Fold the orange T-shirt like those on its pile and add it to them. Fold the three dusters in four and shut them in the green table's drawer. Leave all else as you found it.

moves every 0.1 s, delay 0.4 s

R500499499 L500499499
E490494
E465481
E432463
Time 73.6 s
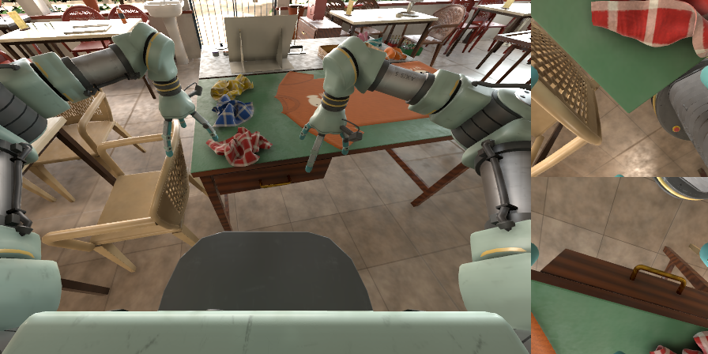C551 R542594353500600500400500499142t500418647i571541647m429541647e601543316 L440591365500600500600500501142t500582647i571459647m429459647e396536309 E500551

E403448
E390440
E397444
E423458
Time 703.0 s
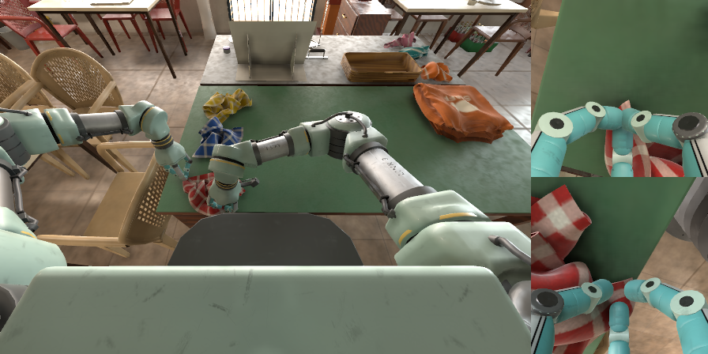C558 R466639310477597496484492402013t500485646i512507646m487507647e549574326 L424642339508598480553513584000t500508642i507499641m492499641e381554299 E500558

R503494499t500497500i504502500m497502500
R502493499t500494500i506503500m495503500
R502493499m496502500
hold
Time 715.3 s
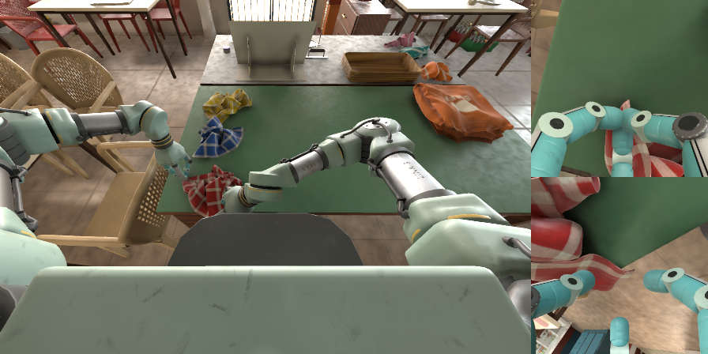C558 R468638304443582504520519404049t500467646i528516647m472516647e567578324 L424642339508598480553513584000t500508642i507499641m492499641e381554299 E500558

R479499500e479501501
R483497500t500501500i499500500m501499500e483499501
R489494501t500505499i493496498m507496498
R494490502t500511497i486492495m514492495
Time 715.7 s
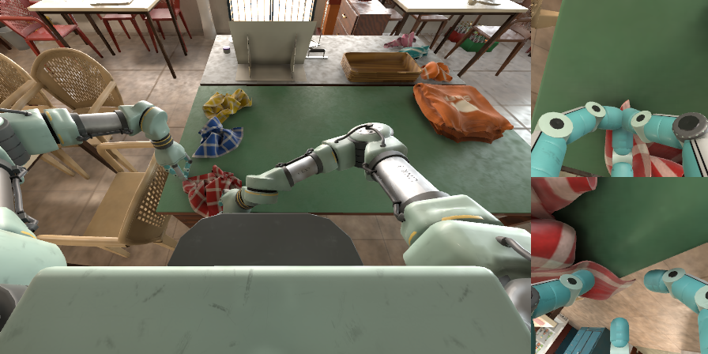C558 R465642304443582504522520404049t500467646i528516647m472517647e564581324 L424642339508598480553513584000t500508642i507499641m492499641e381554299 E500558

R497488502t500517494i478487490m521487490
R499488501t500497501i504502502m496502502
R500491500
hold
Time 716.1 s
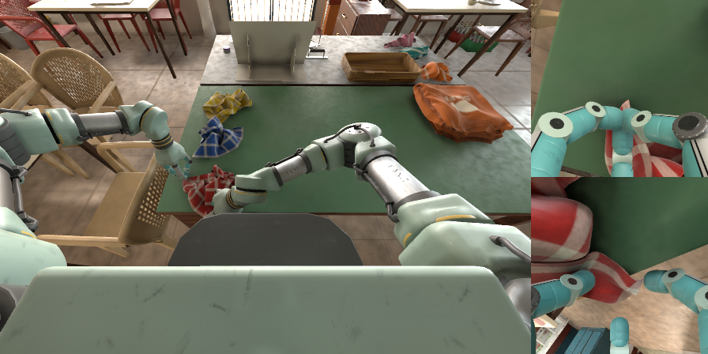C558 R459642304443582504522520404047t500468646i527516646m473516646e558580324 L424642339508598480553513584000t500508642i507499641m492499641e381554299 E500558

hold
hold
hold
R500500499500500497500 L501498499
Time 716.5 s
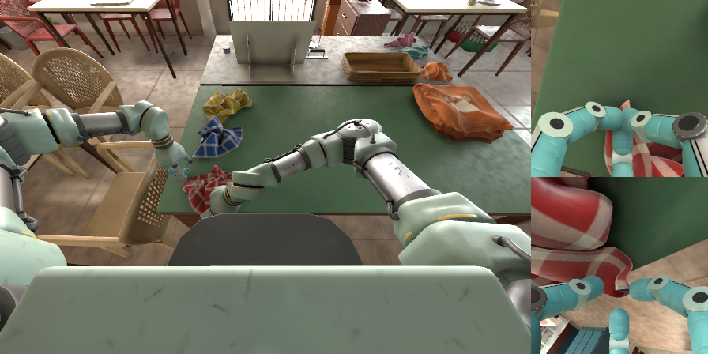C558 R458639305443582504522520404033t500473645i520512645m480512645e557578325 L424642339508598480553513584000t500508642i507499641m492499641e381554299 E500558

R499501499500500494500
R498502499500500489500
R497502498500500485500
R496503498500500483500
R496504498499500482500
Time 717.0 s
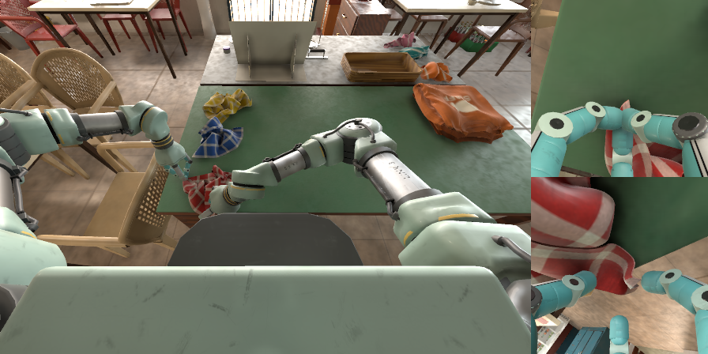C558 R458638305443582504522520404045t500469646i526515647m474515647e556578325 L424642339508598480553513584000t500508642i507499641m492499641e381554299 E500558

R496505499499500482500
R496504499499500482500
R497503498500500484500 L501499499
R498502498500500487500
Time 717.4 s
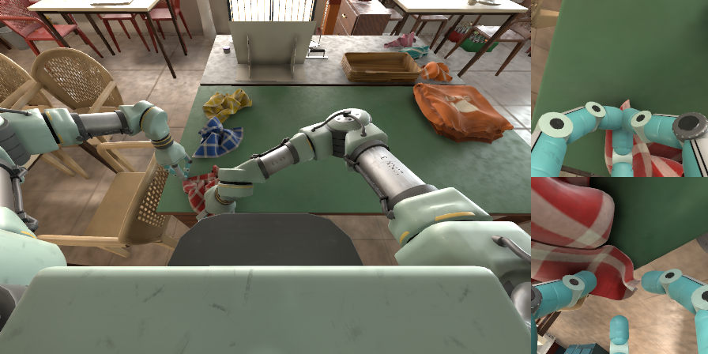C558 R457640305456590504525516404045t500469646i526515647m474515647e547572326 L424642339508598480553513584000t500508642i507499641m492499641e381554299 E500558

hold
hold
hold
hold
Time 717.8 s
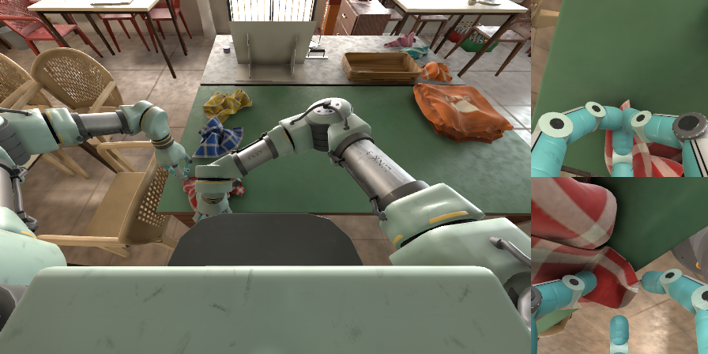C558 R456642304474597503527510404045t500469646i526515647m474515647e535566325 L424642339508598480553513584000t500508642i507499641m492499641e382554299 E500558

hold
hold
R501500498503501498500t500502500i497498499m503498499
R501502497507501496500t500507498i491495497m509495497
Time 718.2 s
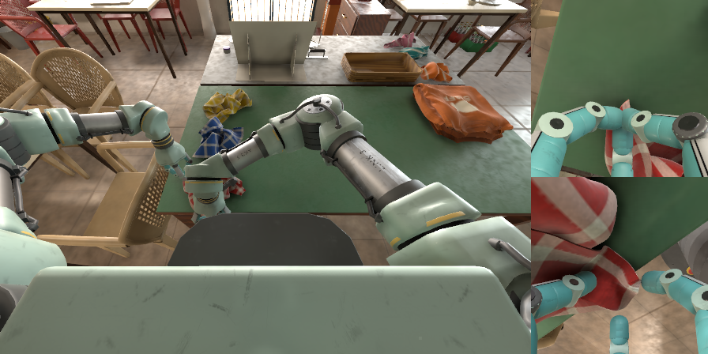C558 R456642304481598503528508404045t500469646i526515647m474515647e531564325 L424642339508598480553513584000t500508642i507499641m492499641e382554299 E500558

R501503496510501495500t500514495i482490492m518490492
R501502497510501495500t500520492i475486487m525486487
R501501497509501496500t500521490i475485484m525486484
Rt500514494i484490491m516491491
R502499498t500506499i490496497m510496497
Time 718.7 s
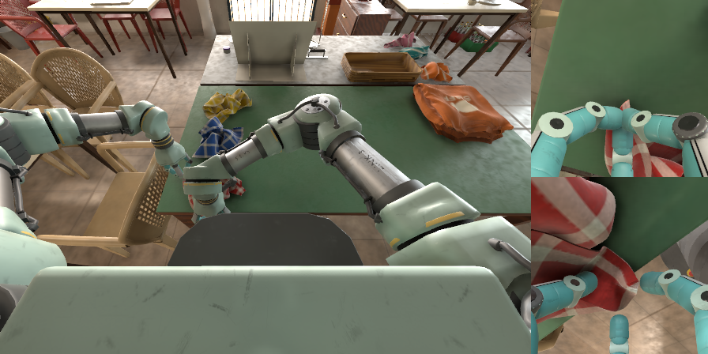C558 R456643304483598506527510404039t500471646i524514646m476513646e529563324 L424642339508598480553513584000t500508642i507499641m492499641e382554299 E500558

R502499498t500504500i491497498m508498498
R503499498501500500500t500505499i491496497m509498497
Rt500505500i493497499m507500500
R502499498t500503501i496498500m503501502
